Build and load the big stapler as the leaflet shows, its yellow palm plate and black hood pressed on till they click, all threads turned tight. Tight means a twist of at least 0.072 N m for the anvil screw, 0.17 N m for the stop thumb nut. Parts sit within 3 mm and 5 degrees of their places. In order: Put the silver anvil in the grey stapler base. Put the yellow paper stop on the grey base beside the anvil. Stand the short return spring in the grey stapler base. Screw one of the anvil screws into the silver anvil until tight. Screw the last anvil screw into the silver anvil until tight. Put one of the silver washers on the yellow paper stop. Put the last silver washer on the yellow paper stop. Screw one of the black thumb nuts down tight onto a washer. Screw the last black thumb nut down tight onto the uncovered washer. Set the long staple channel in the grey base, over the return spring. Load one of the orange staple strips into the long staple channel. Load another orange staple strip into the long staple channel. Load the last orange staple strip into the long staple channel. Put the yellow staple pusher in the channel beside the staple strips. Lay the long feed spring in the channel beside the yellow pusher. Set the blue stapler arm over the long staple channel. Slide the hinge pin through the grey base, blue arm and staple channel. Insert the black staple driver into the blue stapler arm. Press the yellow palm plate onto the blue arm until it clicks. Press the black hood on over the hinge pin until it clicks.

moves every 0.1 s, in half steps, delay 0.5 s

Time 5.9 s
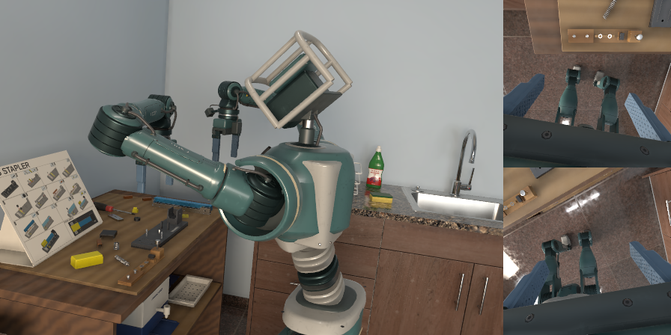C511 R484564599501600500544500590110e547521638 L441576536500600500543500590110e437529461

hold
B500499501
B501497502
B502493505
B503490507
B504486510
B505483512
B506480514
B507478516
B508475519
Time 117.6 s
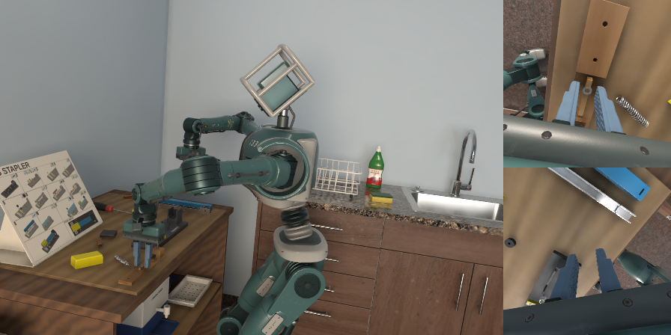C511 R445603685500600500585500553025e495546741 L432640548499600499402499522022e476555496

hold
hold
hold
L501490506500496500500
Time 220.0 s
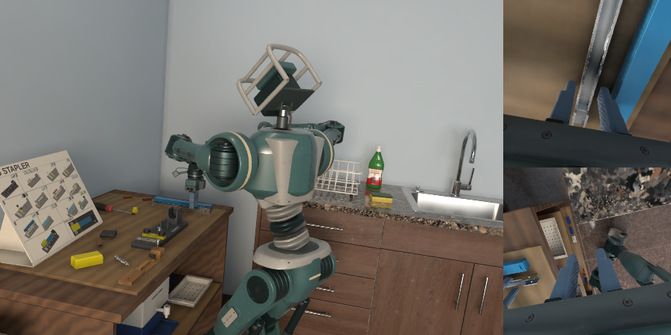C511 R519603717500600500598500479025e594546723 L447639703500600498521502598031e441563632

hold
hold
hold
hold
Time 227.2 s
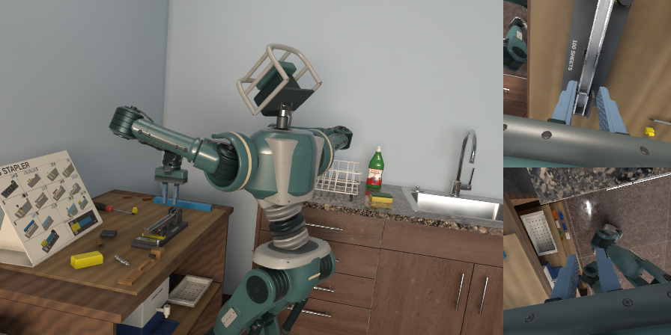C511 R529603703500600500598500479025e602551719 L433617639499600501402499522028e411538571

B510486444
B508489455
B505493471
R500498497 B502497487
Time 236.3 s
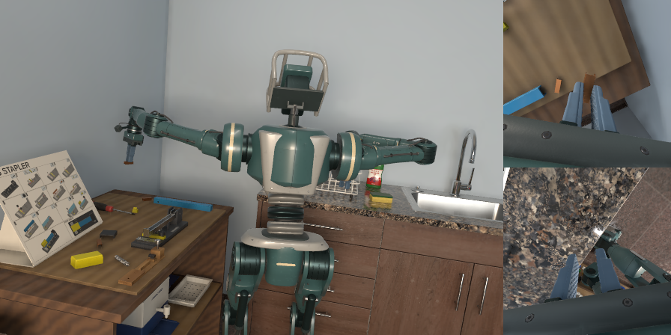C511 R610604709500600500553500415025e673552668 L368597733488599492439499580012e411548672

L500482500
hold
hold
hold
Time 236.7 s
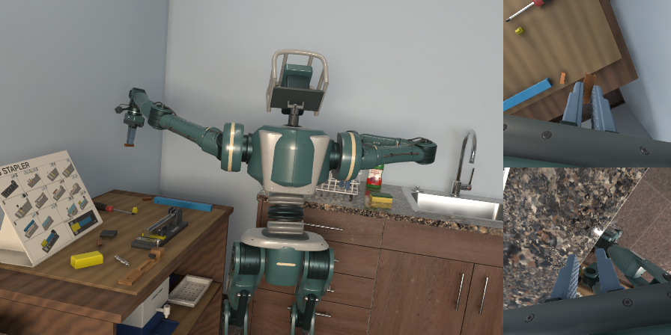C511 R610604709500600500553500415025e673552668 L368578733489599492439499579012e415540676

B499500503
B496501510
B493501521
B489502533
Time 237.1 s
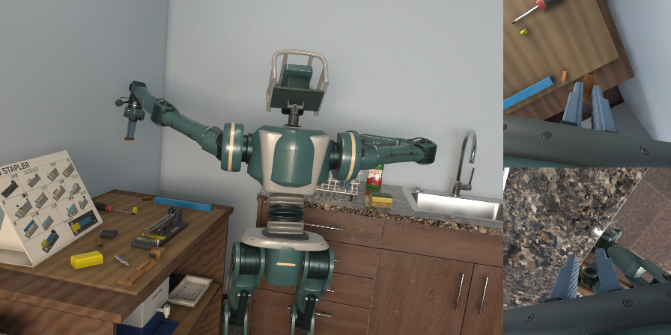C511 R610604709500600500553500415025e673552668 L368572733489599492439499579012e416538678

B485502544
B482502552
B480502560
B478503567
B476503573
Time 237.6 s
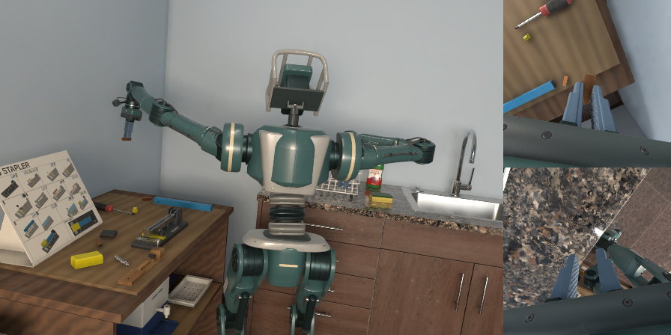C511 R607604710500600499556500417025e671552671 L365573726489599491437499578012e415538673

B474503576
B474503577
B474503578
B475502576
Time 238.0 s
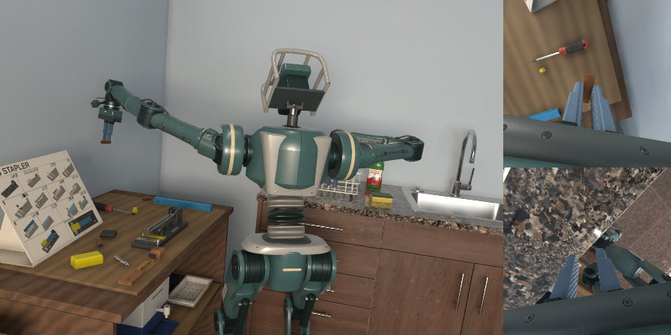C511 R594604711500600499568500427025e664552683 L353573690490599490426499567012e410538645

B476502572
B477502568
B479503561
B482503554
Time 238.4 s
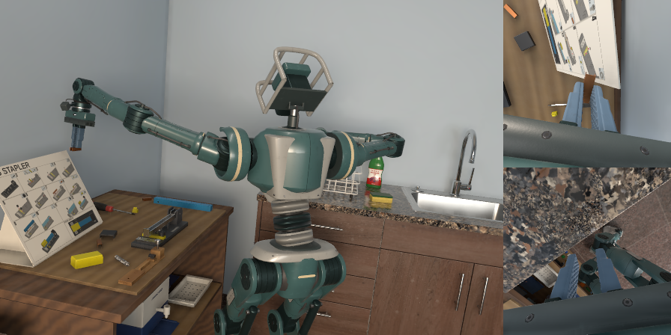C511 R575604710500600499583500444025e649552699 L345573635493599488412499548012e411538604

B485502545
B489501534
B492501524
B496501513
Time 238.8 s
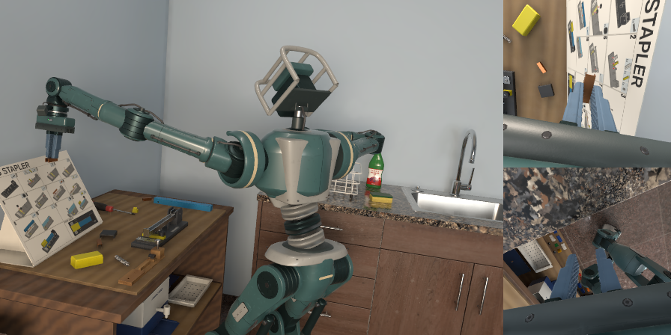C511 R557604705500600500593500464025e632552710 L349573580496599487404499527012e421538565

hold
hold
hold
hold
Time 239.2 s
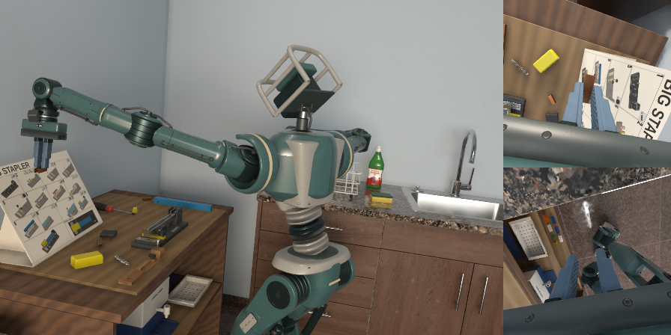C511 R547604700500600500597500477025e620552716 L358573547497599487401499513012e431538542

hold
R494494508 L510506510
R486490519 L525512523500502500500
R471494541 L546522538
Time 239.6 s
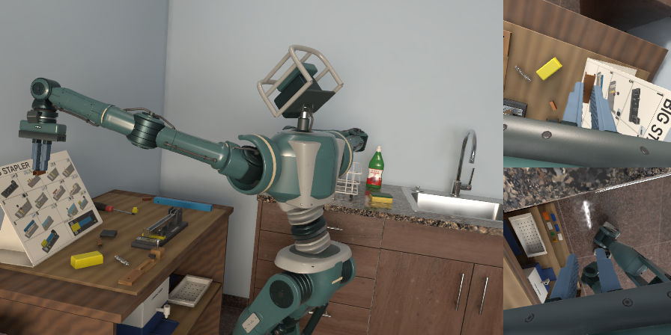C511 R545604699500600500598500480025e618552716 L360573542498599486401499511012e433538538

R458500561 L563532553501502498500
R461504558 L572542562501504498500
R468506544 L575548567
R484504523 L578552566501502498500
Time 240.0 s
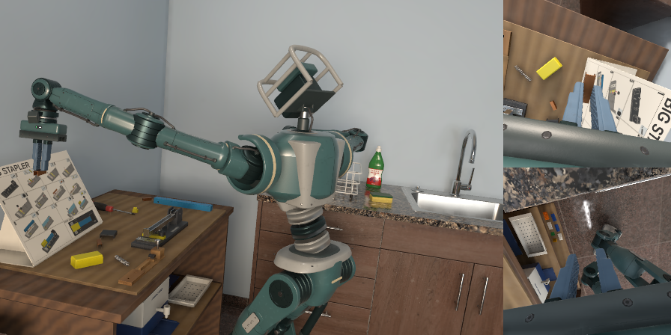C511 R544603700500600500598500479025e618551716 L361573543498599486401499511012e433538537

L578554566501504498500
L577554568501504498500
R500500500 L577556568
L575556567501502498500e499500502
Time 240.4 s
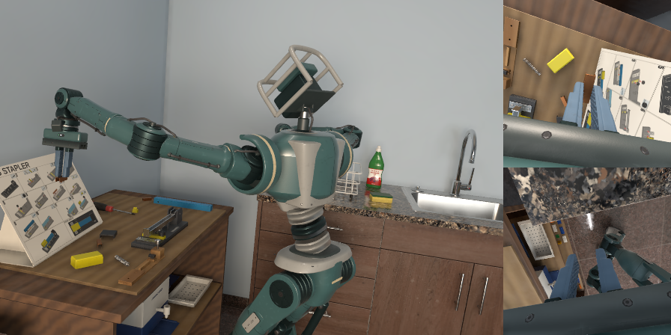C511 R537603710501600499598499479025e612549719 L373580554497599486401499514012e438544525

L575556567501504498500
L575556567501504498500
L574560565501504498500
L572560564
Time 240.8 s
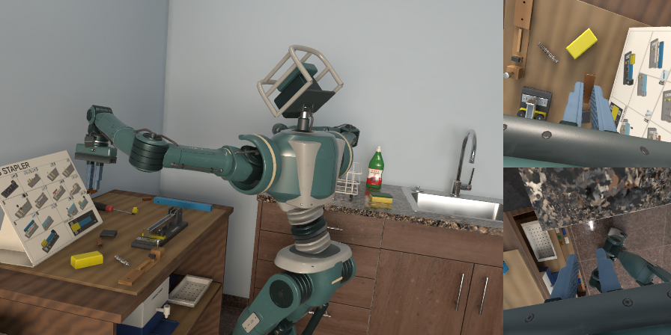C511 R535604713500600500598500480025e610548720 L390591568496599486401498516012e440550520

L570562563501502498500
L562562555501504498500e478490544
L548558542
L528542525
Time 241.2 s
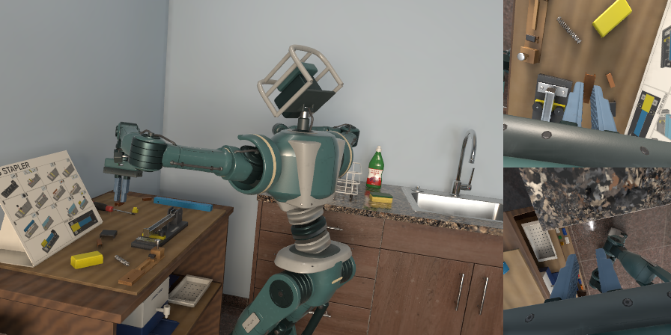C511 R535604713500600500598500480025e610548720 L406603583496599486402499519012e438550522

L513528512
L504514505
hold
L500500500
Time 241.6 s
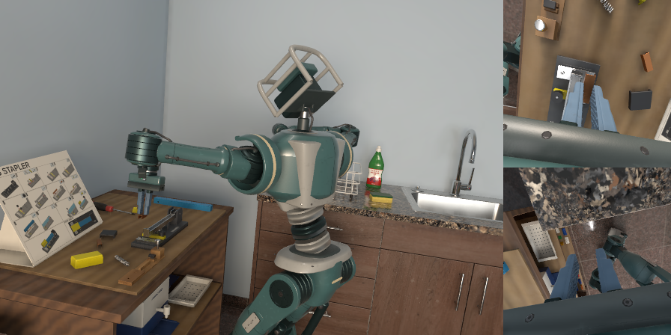C511 R535604713500600500598500480025e610548720 L421617596496599486402499521012e434548531

hold
hold
hold
L499500502
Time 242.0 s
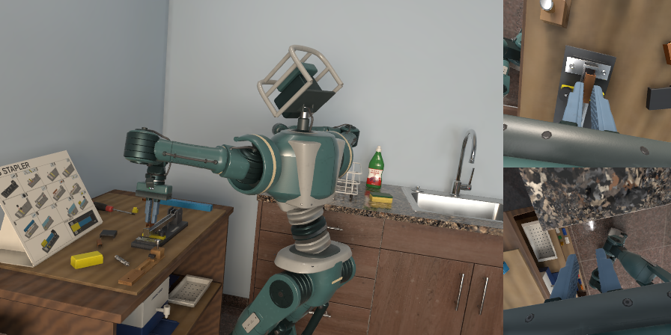C511 R535604713500600500598500480025e610548720 L425624600496599487402499522012e432549536

hold
L499500502
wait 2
L500506497
L501512496
L501516496
L501518496
L500516497e499514494
L500512497e500516497
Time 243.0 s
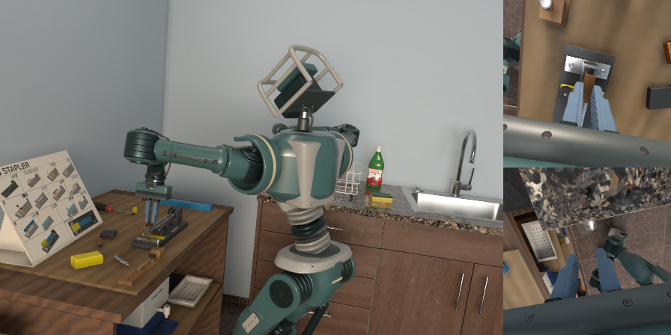C511 R535604713500600500598500480025e610548720 L425624601496599487402499522012e431549536

L498506496
L500502497
hold
hold
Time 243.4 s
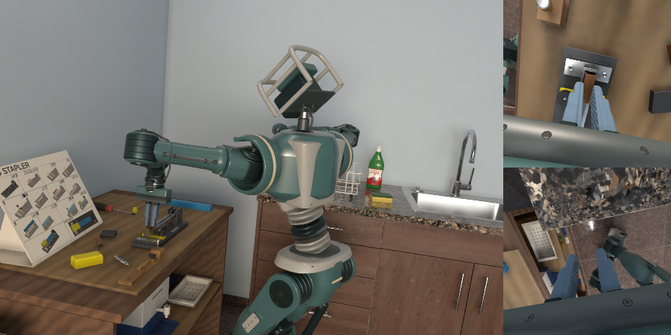C511 R535604713500600500598500480025e610548720 L425627600496599487402499522012e431550536

hold
L498500499500500500510
L498500499500500500508
hold
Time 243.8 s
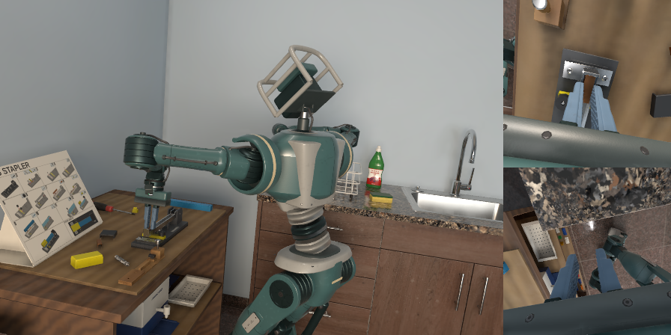C511 R535604713500600500598500480025e610548720 L424628599496599487402499522012e431552535

hold
hold
hold
L500490500
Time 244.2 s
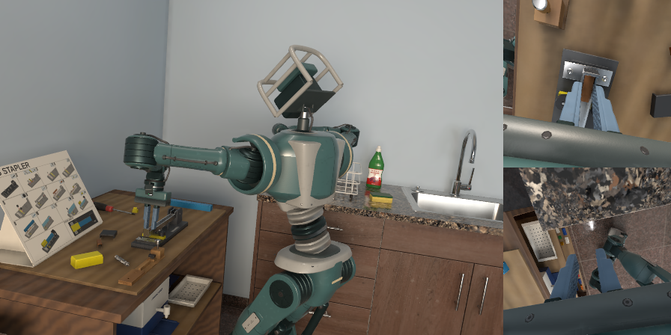C511 R535604713500600500598500480025e610548720 L424629599496599487402499522021e431552535

L494480498500498500500
L476472495503488500500
L455472490506478499503
L428486483508466499500
L409504479508456499500
L399522479510450500500
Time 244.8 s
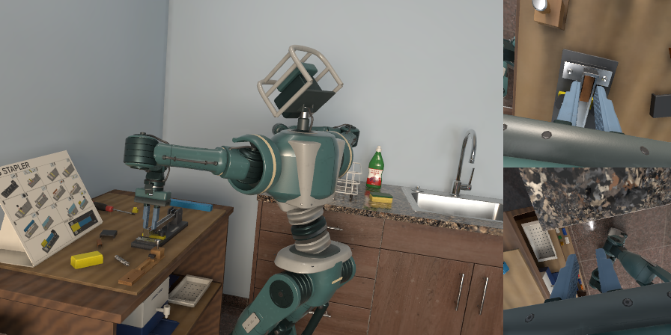C511 R535604713500600500598500480025e610548720 L424628599496599487402499522020e432552534

L398532481512450501500
L406538479509456501500
L424538482508464503500
L448532490505476504500
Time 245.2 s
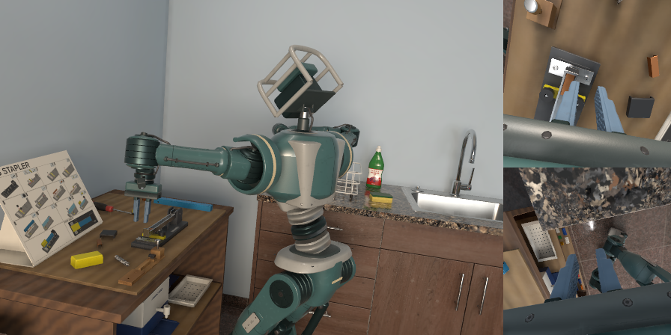C511 R535604713500600500598500480025e610548720 L415623596499600490400499506023e433552531

L474522496502488504500e496502509
L490512500500496503500e498496506
hold
L500500500
